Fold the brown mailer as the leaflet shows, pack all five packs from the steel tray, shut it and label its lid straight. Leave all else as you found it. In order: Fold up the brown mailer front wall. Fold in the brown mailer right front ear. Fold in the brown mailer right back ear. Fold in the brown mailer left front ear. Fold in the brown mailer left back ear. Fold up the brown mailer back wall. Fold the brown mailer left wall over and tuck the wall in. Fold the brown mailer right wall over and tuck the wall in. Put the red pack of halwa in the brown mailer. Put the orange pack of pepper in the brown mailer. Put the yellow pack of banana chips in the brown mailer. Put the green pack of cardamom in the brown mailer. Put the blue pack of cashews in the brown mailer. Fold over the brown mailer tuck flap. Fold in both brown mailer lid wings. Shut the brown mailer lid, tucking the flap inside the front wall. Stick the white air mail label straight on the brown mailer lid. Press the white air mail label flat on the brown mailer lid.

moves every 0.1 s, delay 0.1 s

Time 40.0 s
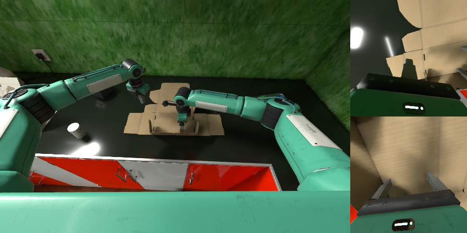C552 R511662363500600499504501600100e594592323 L453640390503600501596497473000e388576321 E500552

L481532517499476503500
L490543508499487502500
L497546502
L500535500501500500500
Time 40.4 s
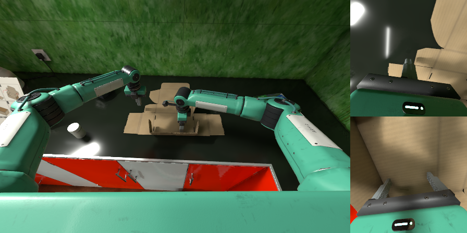C552 R511662363500600499504501600100e594592323 L448657395500600499600500496000e393584321 E500552

L500520500
L501508499
L501503499
hold
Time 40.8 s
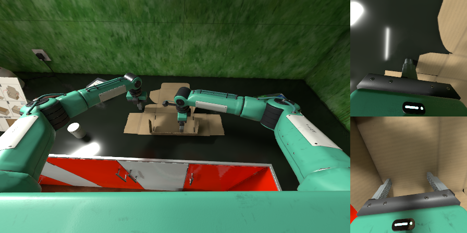C552 R511662363500600499504501600100e594592324 L448662395500600501600500497000e394587321 E500552

hold
L505502499
L508502500
L511501500
L513501500e509498505
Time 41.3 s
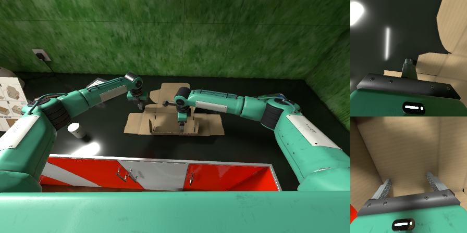C552 R511662363500600499504501600100e594592324 L450662395500600500600500496000e395587322 E500552

L512500500
L510500500
L507497499
L507493499
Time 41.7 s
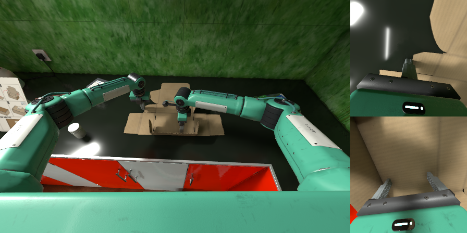C552 R511663363500600499504501600100e594592323 L452662395499600500600501497000e397586323 E500552

L508486499
L511481499
L515478499
L517478499
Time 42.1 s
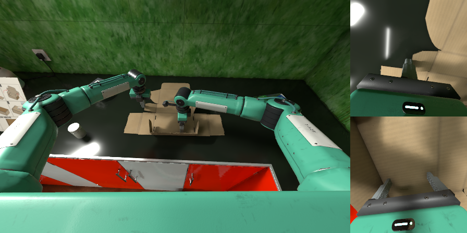C552 R511663363501600499504501600100e594592323 L454655395499600500600501497000e397583323 E500552

L515487498
L507499498
L492509499
L482516499
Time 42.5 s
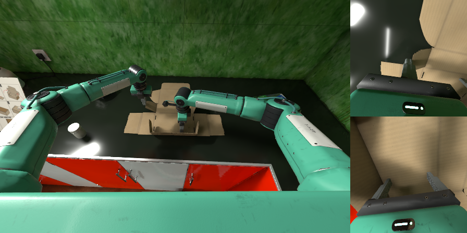C552 R511663363500600499504501600100e594592323 L455653395499600501600501496000e396583323 E500552

R501508499 L484522499
L492524499
L499516499
hold
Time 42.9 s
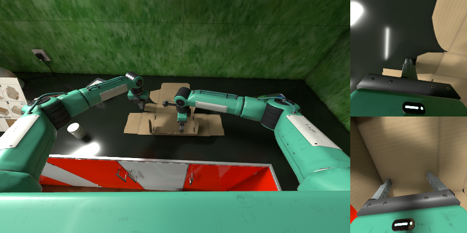C552 R511663362500600499504501600100e594592323 L450662395500600500600500496000e395587321 E500552

hold
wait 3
L500500500
L500500501
hold
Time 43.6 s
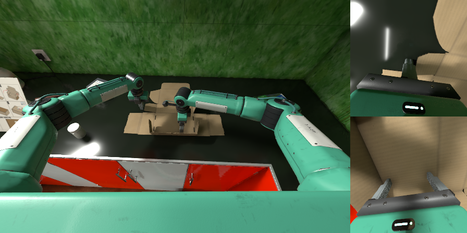C552 R511663363500600499504501600100e594592323 L450662395500600500600500496000e395587321 E500552

hold
hold
L503500500e505497504
L506500500
L508499500
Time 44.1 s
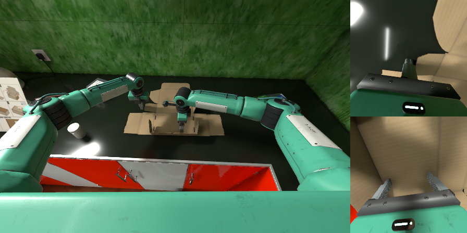C552 R511663363500600499504501600100e594592323 L451662395500600500600500496000e396586322 E500552

L508498500
L509489500
L513480500
L519475500
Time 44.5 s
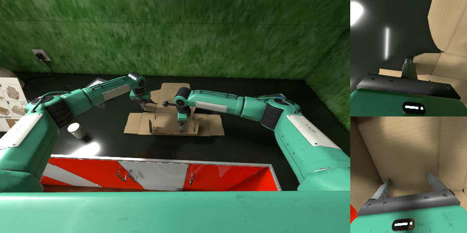C552 R511663363500600499504501600100e594592323 L454660395500600500600500496000e397585323 E500552

L526475500
L533480500500500497500
L537486500500499495500
L538493499500500492500e516503506
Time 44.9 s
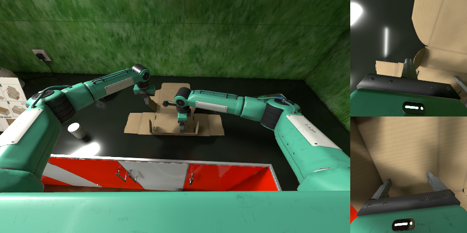C552 R511663363500600499505501600100e594592323 L465649395502600500600498496000e402582326 E500552

L537500499500500490500e514505504
L533511499500500491500
L529519499500500493500
L523523499500500496500
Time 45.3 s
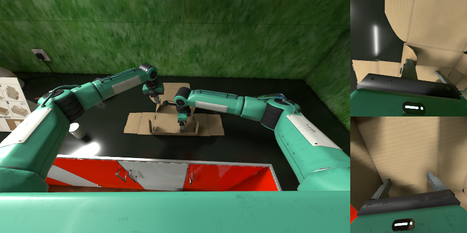C552 R511662363500600499505501600100e594592323 L480651395515599500599485497000e409586327 E500552

L516521499
L508513499
L502501500
L496484500
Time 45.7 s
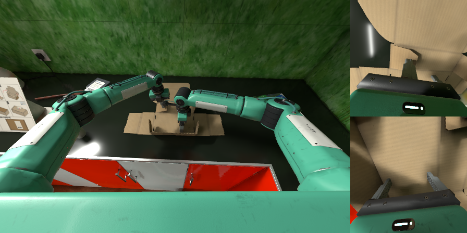C552 R511662362500600499505501600100e594592323 L486658394517599500598483497000e413589327 E500552

L491469500
L489460500
L487459500500500501514e487479502
L482468504500500505508e494476505
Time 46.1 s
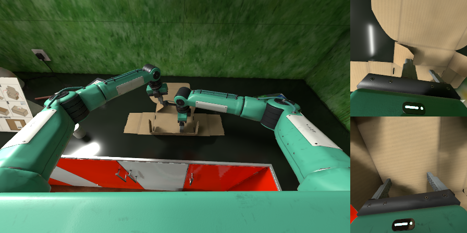C552 R511663363500600499505501600100e594592323 L482644394517599500598483497000e406582328 E500552

L476478508500500510522e501479506
L479490508499500511500e508487506
L484498506499500510500e510493505
L491500504500500506500
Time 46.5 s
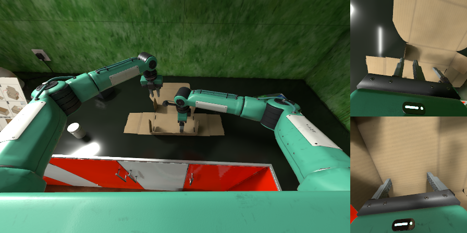C552 R511663363500600499504501600100e594592323 L473637398504600500600496497030e407575330 E500552

hold
hold
hold
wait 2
L500514499500500500497
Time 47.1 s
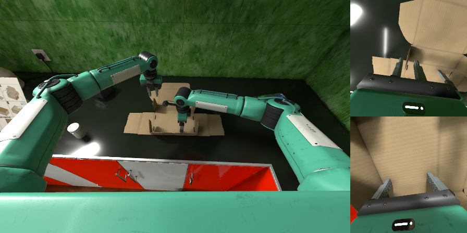C552 R511663362500600499505501600100e594592323 L472636398500600500600500497030e408575330 E500552

L501527498500500500497
L501532498500500500497
L501528499
L500517499500500500497
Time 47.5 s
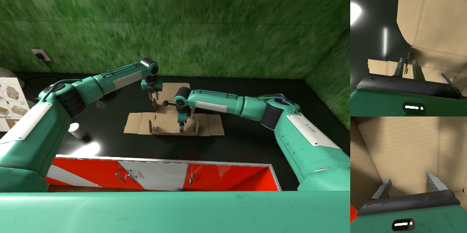C552 R511663362500600499505501600100e594592323 L472646398500600500600500497024e409580329 E500552

L500505499
L500500500501500500497
hold
L500499499500500500497
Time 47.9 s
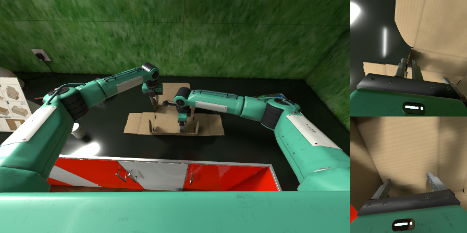C552 R511663363500600499505501600100e594592323 L472651398500600500600500497018e410582329 E500552

hold
L500499500500500500497
L500500500
L501500500500500500497
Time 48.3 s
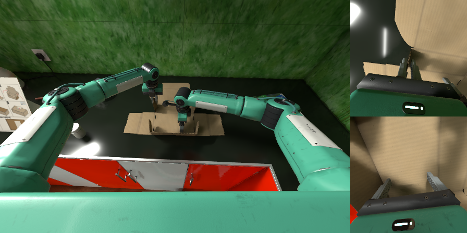C552 R511663362500600499505501600100e594592323 L472650398500600500600500497012e410582329 E500552

hold
L500499499500500500497
hold
hold
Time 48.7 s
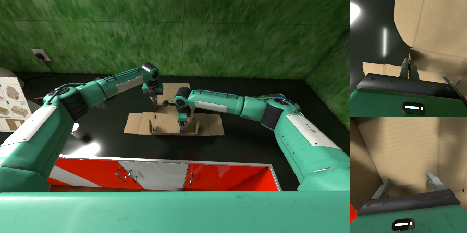C552 R511663362500600500504500600100e593592323 L473650398501600500600499496003e410582328 E500552

hold
L498500500500500501497
hold
hold
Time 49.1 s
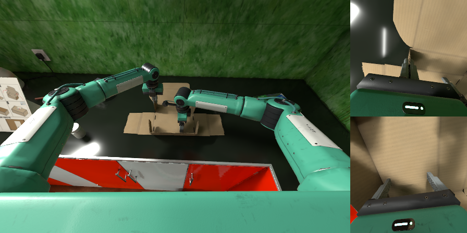C552 R511663362500600500504500600100e594592323 L473650398501600500600499496002e410582328 E500552

L498499499500500501506
L500495493501500501500
L503491487503500501500
L504489482503500501506
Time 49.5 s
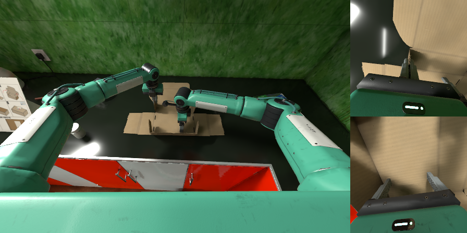C552 R511662362500600499504501600100e594592323 L473650396501600503600500497003e406582327 E500552

R501508500501500500500 L503490479502501500500e486495496
L503493478502501499500
L504495477502501498500
L504498477502501499500
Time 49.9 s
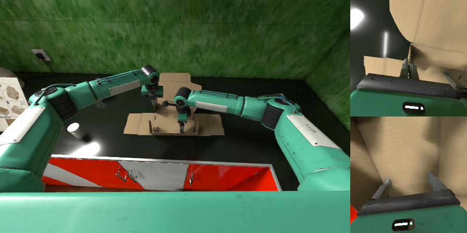C552 R511663362500600499503501600100e594592323 L473646389499600510600501497003e399580325 E500552

R502508500 L504501477502501499500
L504505477502502498500
L504508477501502498500
L504511478501502499500
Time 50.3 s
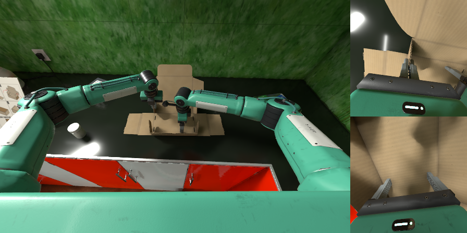C552 R511663362500600499503501600100e594592323 L473647381500599516600501498003e394582322 E500552

L504513479501502499506
L504516480502501498500e493507494
L503517482502501498500
L503512489500502499500
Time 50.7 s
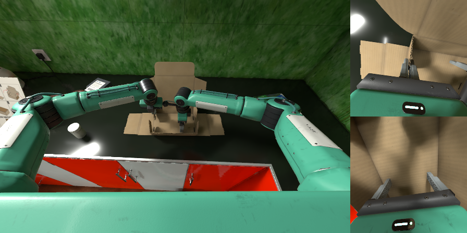C552 R511663363500600499503501600100e594592323 L473651374500598522600501498003e390584320 E500552

hold
hold
L503506496
L503508495
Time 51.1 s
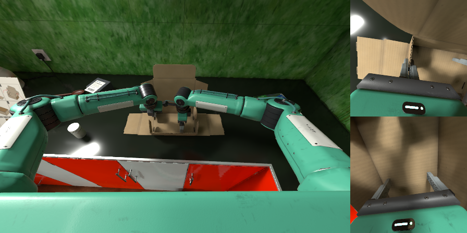C552 R511662363500600499503501600100e594592323 L473652372500597522600500498003e390584319 E500552

L502510494
R502505500 L502510495
R502488499 L502508496498501499506
R501468498
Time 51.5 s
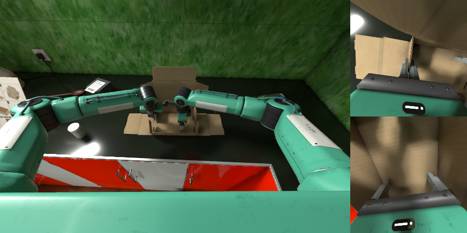C552 R511662363500600499503501600100e595591323 L473654371500598522600500498003e389586319 E500552

R500453498501500500500
R501452496
R507457495e510478503 L501503498500501500506
R517466493
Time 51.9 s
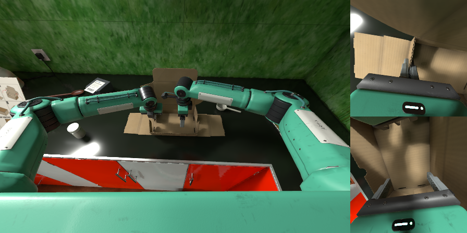C552 R511643361500600501503499600100e598582325 L473655370501598522600499497003e389586318 E500552

R530480490
R540494487
R538503488502499500500
R529508491504499500500
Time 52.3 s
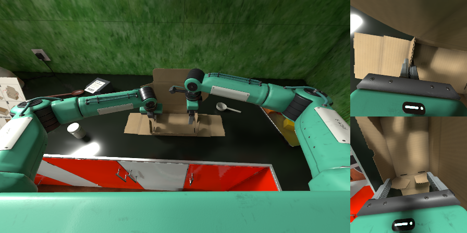C552 R525636357500600501503499600100e612579318 L473655370501598522600499497002e389586318 E500552

R516507495
R505502498
hold
hold
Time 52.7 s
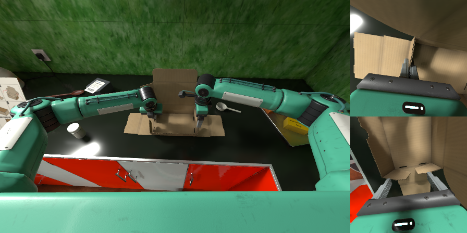C552 R531639355500600504503496600100e616580316 L473655370501598522600500497002e389586318 E500552

hold
R500500500
R500501501
hold
hold
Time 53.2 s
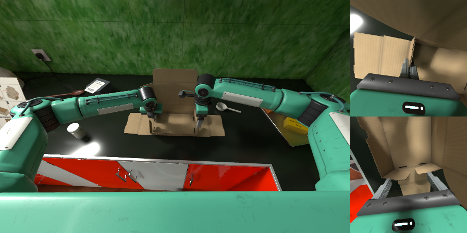C552 R531639355500600504503496600100e616580316 L473655370501598522600500497002e389586318 E500552

hold
R503504498501502500500 L501503499499501500490
R505508497
R504509497500502500500
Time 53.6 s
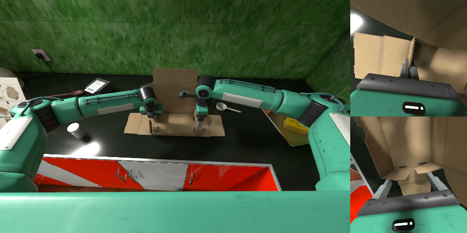C552 R532641355500600505504495600100e617581315 L473655371501598522600500497002e389586318 E500552

R502507499
R501504503
R501504506
R501504508
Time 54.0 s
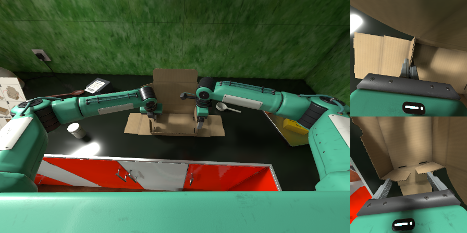C552 R533642356500600504506496600100e617582315 L473655371501598522600500497002e389586318 E500552

R501504508
R501504508
R500505507
R500506505500500500500
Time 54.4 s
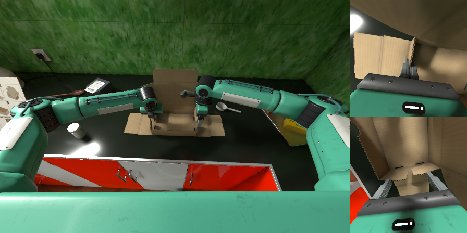C552 R533643360500600504506496600100e616582316 L473655371501598522600500497002e389586318 E500552

R500507501499500500500
R500508499498500500500
R500509498498500500500 L501503499499500500514
R500508498 L503503498499500500512
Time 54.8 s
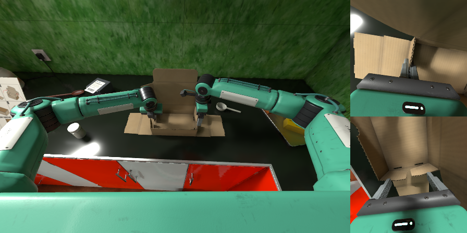C552 R533644361500600499506501600100e614582316 L473655371501598522600500497003e389586318 E500552

L504502498
L503499500
L501495499
L500478495
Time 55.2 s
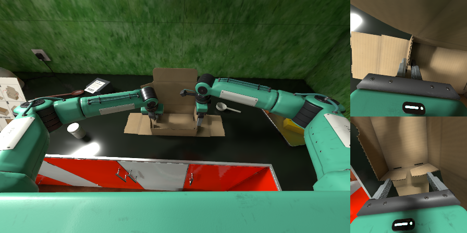C552 R533644361500600500506500600100e614582316 L474655370501598521600500497014e390586318 E500552

L497461491
L483463492498500500500
L468476494495501501495
L457489497494501501500e472487484
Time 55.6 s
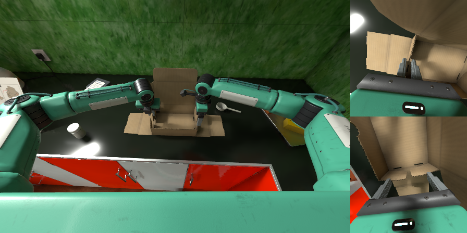C552 R533644361500600500506500600100e614582316 L466641367501598518600500496008e382579316 E500552

L451496499494500500500e472490481
L449498500493500500500e472491479
L450499499493501500492e476493480
L450500499494501501500e479494481
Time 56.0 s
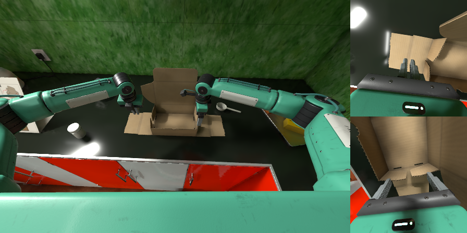C552 R533644361500600500506500600100e615582316 L445640368501600508600499495000e370575307 E500552

L452504499494500501500e482496482
L460518499495500500500e489503487
Re499500501 L472533499496500500500e496510492
L486541500
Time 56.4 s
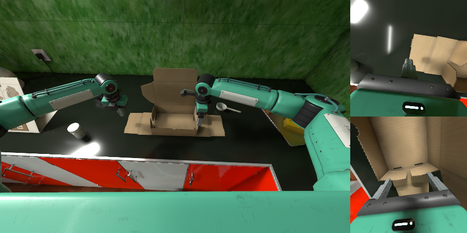C552 R533644361500600500506500600100e615582316 L427648368501600501600499495000e364576300 E500552

L496542500
L500532499500500501500
L501519499
L501508500
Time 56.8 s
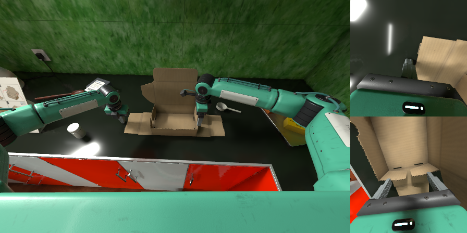C552 R533644361500600500506500600100e615581316 L426662368500600500600500495000e366582300 E500552

hold
hold
L506503499
L511502499
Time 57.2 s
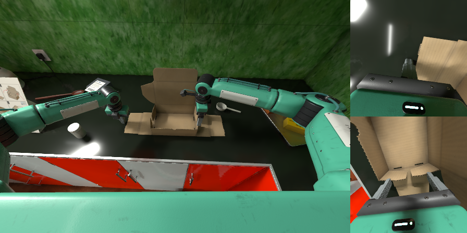C552 R533644361500600500506500600100e615581317 L426662369500600500600500495000e366582301 E500552

L515502499
L515501499
L512497499
L507492499500500498500
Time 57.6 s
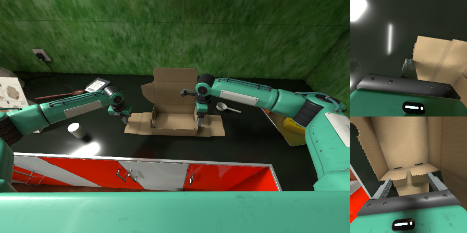C552 R533644361500600500506500600100e615581317 L430662368499600500600501495000e368583302 E500552

L509483499500500492500
L511476499500501486500e490492492
L513476499500501483500
L514479499499500482500
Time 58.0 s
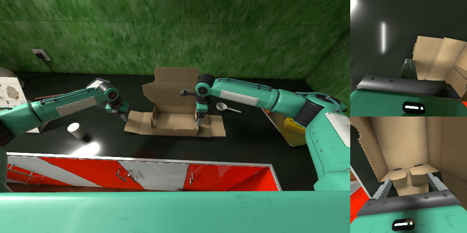C552 R533644361500600500506500600100e615581317 L432654368515599500599485495000e364580299 E500552

L515483498499500481500
L516487499500500481500
L519496499503499481500
L522502500506497483500
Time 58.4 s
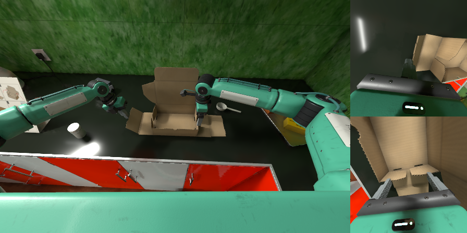C552 R533644361500600500506500600100e615581317 L438649368542591500591458495000e360582293 E500552

L526495504511494491500
L529481509515493500500
L530475508514494507500
L531476506512495511515
